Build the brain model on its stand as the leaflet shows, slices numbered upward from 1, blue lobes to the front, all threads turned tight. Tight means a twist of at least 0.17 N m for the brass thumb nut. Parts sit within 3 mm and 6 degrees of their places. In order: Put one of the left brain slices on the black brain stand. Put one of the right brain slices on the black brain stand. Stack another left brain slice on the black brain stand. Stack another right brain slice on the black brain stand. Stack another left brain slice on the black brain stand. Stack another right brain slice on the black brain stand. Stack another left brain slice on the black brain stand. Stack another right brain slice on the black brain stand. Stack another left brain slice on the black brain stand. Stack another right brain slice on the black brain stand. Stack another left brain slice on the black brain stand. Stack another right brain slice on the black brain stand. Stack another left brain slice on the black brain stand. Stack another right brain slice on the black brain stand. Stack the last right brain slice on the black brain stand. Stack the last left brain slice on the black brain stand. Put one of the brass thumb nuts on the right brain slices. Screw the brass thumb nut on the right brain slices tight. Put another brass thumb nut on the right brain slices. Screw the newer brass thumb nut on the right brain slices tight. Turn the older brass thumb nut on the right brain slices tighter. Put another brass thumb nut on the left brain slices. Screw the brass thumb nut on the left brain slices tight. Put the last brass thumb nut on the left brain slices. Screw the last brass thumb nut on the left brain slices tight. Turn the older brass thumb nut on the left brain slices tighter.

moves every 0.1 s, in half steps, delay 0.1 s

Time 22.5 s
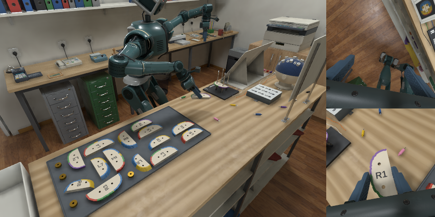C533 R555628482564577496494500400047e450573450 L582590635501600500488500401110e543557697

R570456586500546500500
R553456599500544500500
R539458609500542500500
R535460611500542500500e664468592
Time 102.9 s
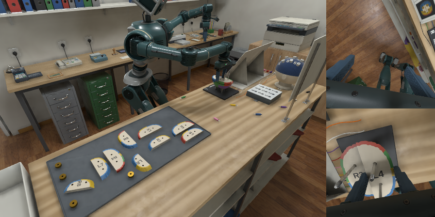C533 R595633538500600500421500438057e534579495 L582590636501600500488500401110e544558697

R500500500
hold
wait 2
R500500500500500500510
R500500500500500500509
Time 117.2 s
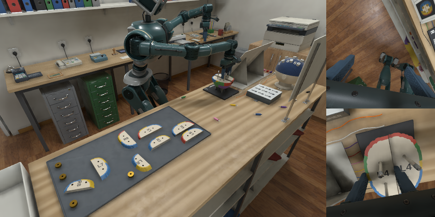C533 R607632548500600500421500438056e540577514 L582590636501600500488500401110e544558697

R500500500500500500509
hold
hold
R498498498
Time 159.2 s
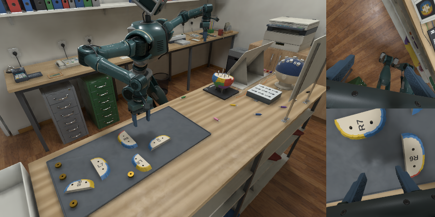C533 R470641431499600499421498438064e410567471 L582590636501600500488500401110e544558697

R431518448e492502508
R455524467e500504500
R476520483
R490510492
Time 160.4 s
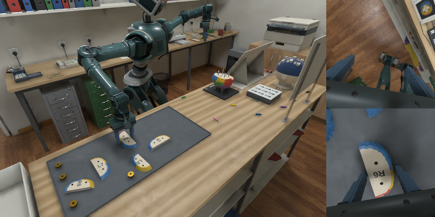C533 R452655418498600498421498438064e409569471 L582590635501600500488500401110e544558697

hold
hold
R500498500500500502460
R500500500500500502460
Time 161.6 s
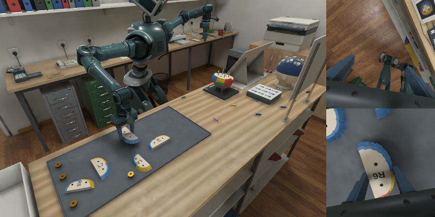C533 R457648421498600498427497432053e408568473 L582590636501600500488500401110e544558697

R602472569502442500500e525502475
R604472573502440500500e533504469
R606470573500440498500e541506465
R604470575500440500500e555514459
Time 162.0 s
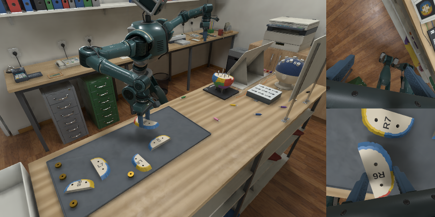C533 R478642436499600497463497407053e413568468 L582590636501600500488500401110e544558697

R604470577502440500500
R602470577502440500500
R600472577502440500500
R600472579502440500500
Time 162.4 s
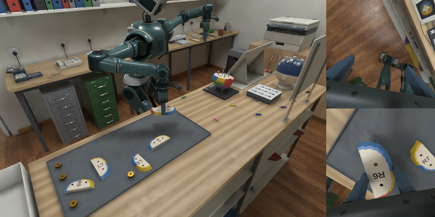C533 R502635453500600497509497400053e428571458 L582590636501600500488500401110e544558697

R598470581500440498500
R596470584500440498500
R596470584500440500500
R594472586500440500500
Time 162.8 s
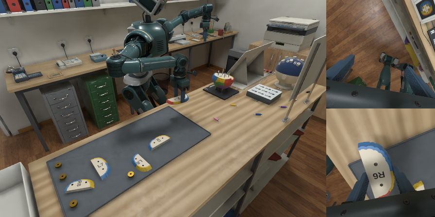C533 R524628471501600497553497415053e452574450 L582590636501600500488500401110e544558697

R592472588502440500500e630498507
R590470588502440500500
R592468590500440498500
R590470592500440498500
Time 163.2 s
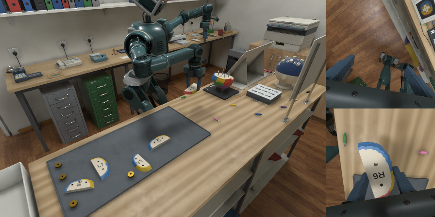C533 R545622490502600499586498448053e481574451 L582590636501600500488500401110e544558697

R590472592500440498500
R590472592500440498500
R590474590500440500500
R592482590502442500500
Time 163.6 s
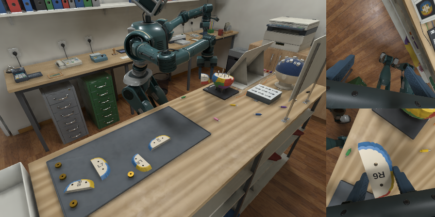C533 R565615511502600499600498493053e508572463 L582590636501600500488500401110e544558697

R596490588502446498500
R600498585500450498500
R598506583500454498500
R592510576500460498500
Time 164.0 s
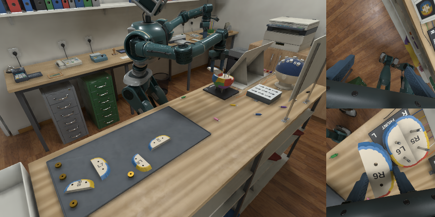C533 R587612531501600501594498535053e528570484 L582590635501600500488500401110e544558697

R582508564500466496500
R563506548500474496500
R545506531500482498500
R524504513500492498500
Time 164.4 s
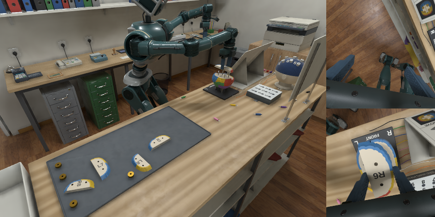C533 R604614546501600502581498559053e538569508 L582590636501600500488500401110e544558697

R508500502500498498500
hold
hold
hold
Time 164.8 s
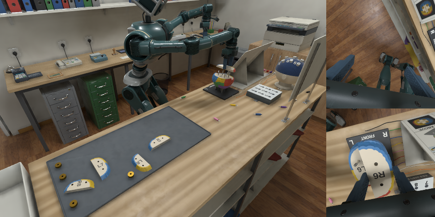C533 R607614547502600502578497562053e539569512 L582590635501600500488500401110e544558697

hold
R498502498
R498502498504500496500
R498504498
R500508500502500498500
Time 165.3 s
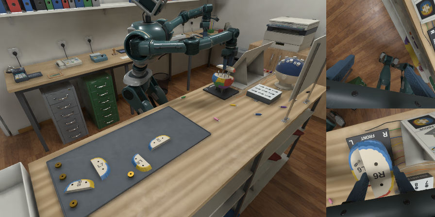C533 R607615547504600503578496562053e539569510 L582590636501600500488500401110e544558697

R500512500
R500512500
R500510500
R500510500
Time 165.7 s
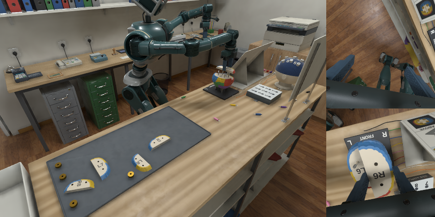C533 R607617547504600504578494562053e539571509 L582590636501600500488500401110e544558697

R500510500
R500510500
R500508500
hold
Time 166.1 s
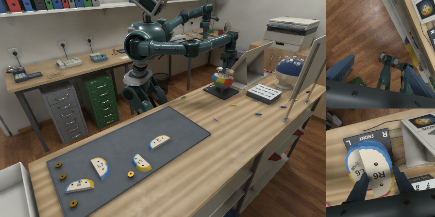C533 R607619547504600503578494562053e539572509 L582590636501600500488500401110e544558697

hold
hold
R500514500
R500526500
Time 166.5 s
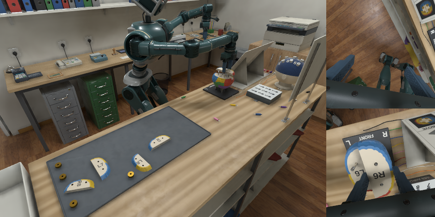C533 R607620547505600504578494562053e539572509 L582590636501600500488500401110e544558697

R500526500
R500518500
hold
R498502500
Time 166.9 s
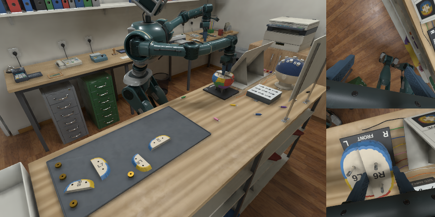C533 R607625547504600504578494562053e539575509 L582590636501600500488500401110e544558697

hold
R500500500
R500500500500500500510
R500500500500500500508
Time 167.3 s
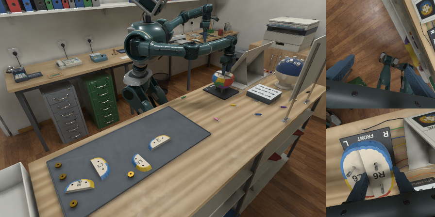C533 R607625547504600503578494562053e539575508 L582590636501600500488500401110e544558697

hold
hold
R500496500
R496480498
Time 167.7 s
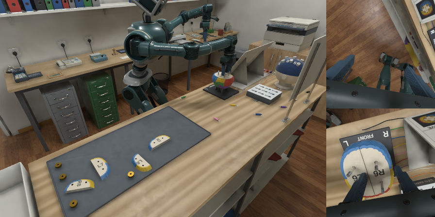C533 R607625547504600503578494562061e539575508 L582590636501600500488500401110e544558697

R488464490
R459470467
R431486444
R410496428
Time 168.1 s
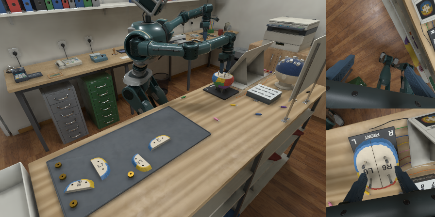C533 R600620542505600503578494562061e537572502 L582590636501600500488500401110e544558697

R402498423500504500500
R400502417500516502500
R402508413500530504500
R406512410500546504500
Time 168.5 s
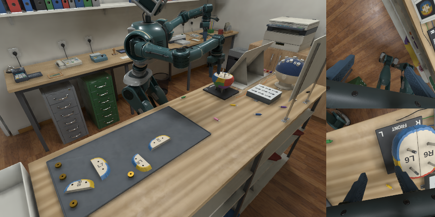C533 R579619525506600503583494555061e522574477 L582590636501600500488500401110e544558697

R408516408500556504500
R410518408500560504500e400500433
R410518406500560504500
R410516406500560504500
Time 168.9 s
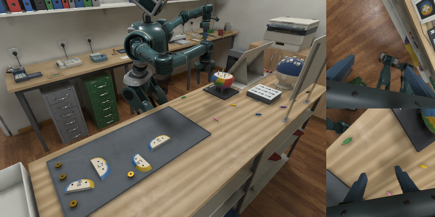C533 R559623505505600501599495516061e501575459 L582590636500600500488500401110e544558697

R410516408500562504500
R410518408500562504500
R410518408500560504500
R412516408500560504500
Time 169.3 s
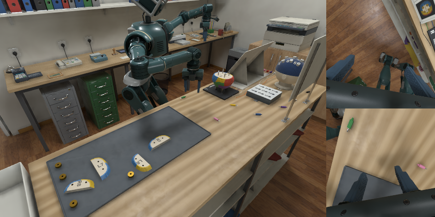C533 R538627484503600499595497470061e474576450 L582590636501600500488500401110e544558697

R412516408502560504500
R412516408502558504500
R412516408500558504500
R414516408500560502500
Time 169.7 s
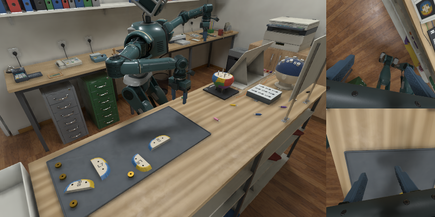C533 R518630464500600500572500431061e447574451 L582590636501600500488500401110e544558697

R412516408502560502500
R412516410502558502500
R412516410500558502500e437490532
R414516408500558502500e453494527
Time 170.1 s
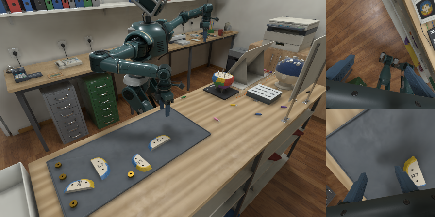C533 R498634444499600502533502406061e428570458 L582590636501600500488500401110e544558697

R414518408502558500500e461494525
R412518410502558502500e469496521
R412516410502560502500e482498512
R414516410502560500500e488500508 L500500500
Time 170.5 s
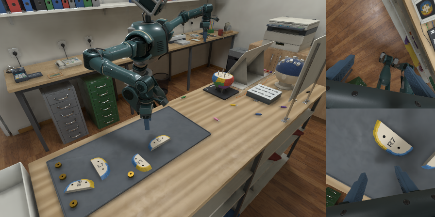C533 R479638424500600504488504401061e419569463 L582590636501600500488500401110e544558697

R414516408500558500500e498500502
R414516408500558500500e508506494
R414516410500556500500
R424516418500552500500
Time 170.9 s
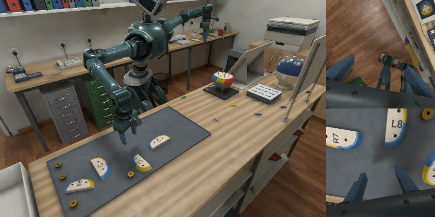C533 R459642404503600505445506416061e418570464 L582590636501600500488500401110e544558697

R434516430500546500500
R455520451500532500500
R473524469498518500500
R490516484498508500500
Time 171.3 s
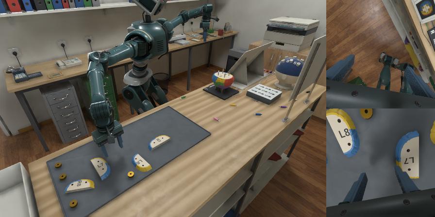C533 R445646391505600505423507437061e425572459 L582590636501600500488500401110e544558697

hold
hold
R500500500
hold
B497495500
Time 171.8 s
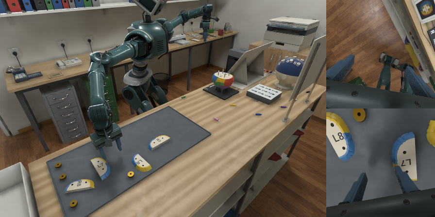C533 R445647389506600504421507439061e427572458 L582590636501600500488500401110e544558697

B492486500
B487479501
B484476501
B485477500
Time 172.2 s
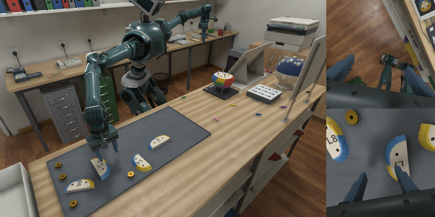C533 R440647385505600504422507438061e423572454 L577590632500600500488500401110e539558693

B489483500
B495492500
hold
hold
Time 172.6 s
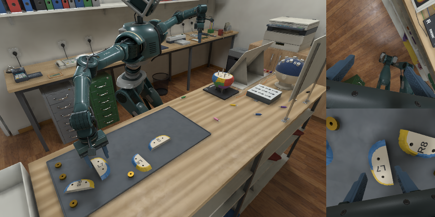C533 R433647379506600504422507438061e416572448 L570590626501600500488500401110e532558687

hold
hold
hold
hold
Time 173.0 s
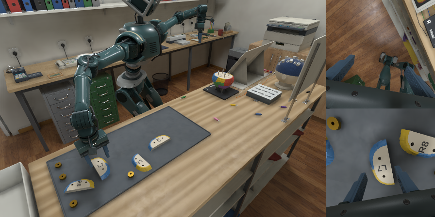C533 R434647380505600504422507438061e416572448 L570590626501600500488500401110e532558688

R500520502
R500538502
R502540500
R502534500
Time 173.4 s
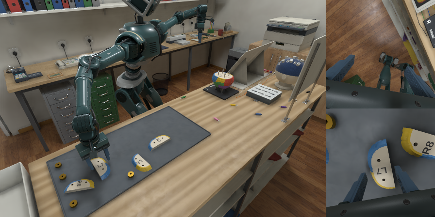C533 R434652380505600504422507438061e417573448 L570590626501600500488500401110e532558688

R500518500500502500500
hold
R498500500
hold
R500500500500500500460
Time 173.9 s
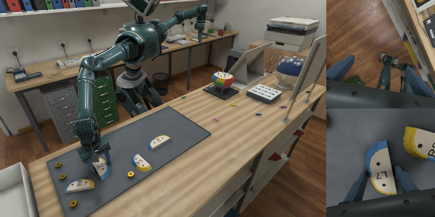C533 R434656380505600504421507439061e420574447 L570590626501600500488500401110e532558688

R500500500500500500460
R500500500500500500460
R500500500500500500460
R500500500500500500490
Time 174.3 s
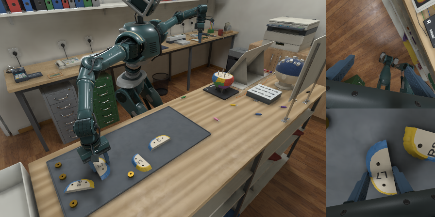C533 R434656380506600504421507439049e420574447 L570590626501600500488500401110e532558688

R500498500500500500490
R500496500500500500490
R500492500
R502488502
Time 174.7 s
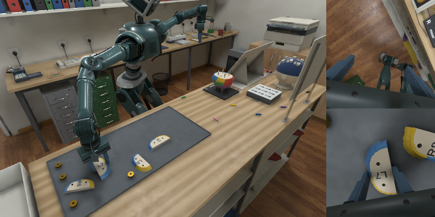C533 R434655380505600504421507439049e420574447 L570590626501600500488500401110e532558688

R504478504500498500500
R510466510500494500500
R531466531500480500500
R555472557500466500500
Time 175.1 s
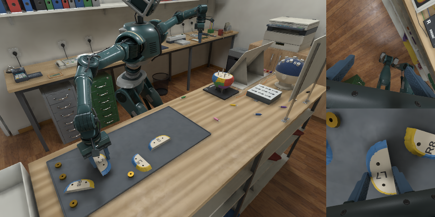C533 R436650382505600504424507436049e416572448 L570590626501600500488500401110e532558688

R576474576500456500500e461490523
R586474586502450500500e471492521
R590474590502446498500e482492512
R590474594502446498500e494494504
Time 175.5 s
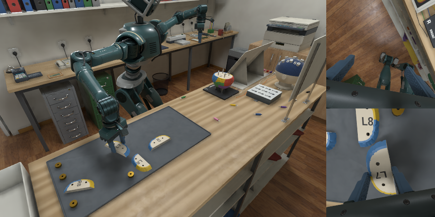C533 R453644399503600505451506413048e408569453 L570590626501600500488500401110e532558688

R592472594502446500500e506500496
R592474594502446500500e516502490
R592474592504444500500e524504483
R590474594504444500500e535508477
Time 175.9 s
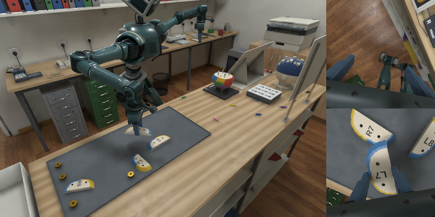C533 R473638419500600506490506401048e408569453 L570590626501600500488500401110e532558688

R592474594502446500500e545508473
R590474592502446500500e559512468
R590474592502446500500
R590474590502446500500
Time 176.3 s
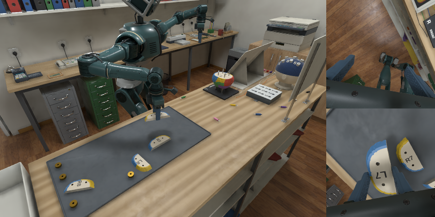C533 R493632439497600506532507406048e419571447 L570590626501600500488500401110e532558688

R590474590502446500500
R590474592500446498500
R588474592500446498500
R588474592502448500500e624504493
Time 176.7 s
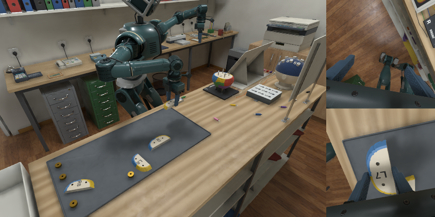C533 R514626459495600505568506427048e440574441 L570590626501600500488500401110e532558688

R590474590502448500500e630496505
R590474590500446500500
R590474590500446500500
R590472590500446498500
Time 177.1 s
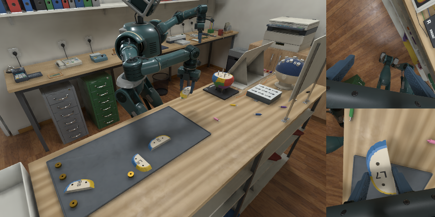C533 R534620479493600503592508461048e469574441 L570590626501600500488500401110e532558688

R590474592500446498500
R590476592500446498500
R590478592500446498500
R590482592500446500500
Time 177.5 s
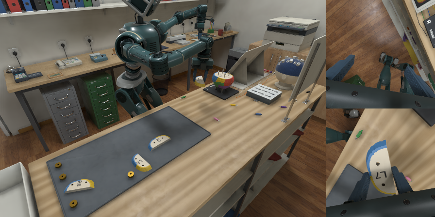C533 R554614500493600500600507502048e496572453 L570590626501600500488500401110e532558688

R592494592502446500500
R592502590502446498500
R584508582500452498500
R574510572500458498500
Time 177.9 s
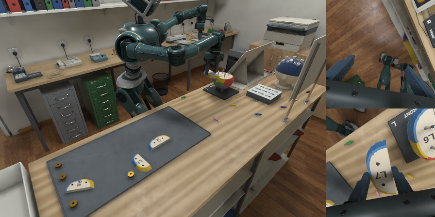C533 R574613520493600497590508542048e517570474 L570590626501600500488500401110e532558688

R557508555500466498500
R539506537500476498500
R520504517
R506502504500498498500
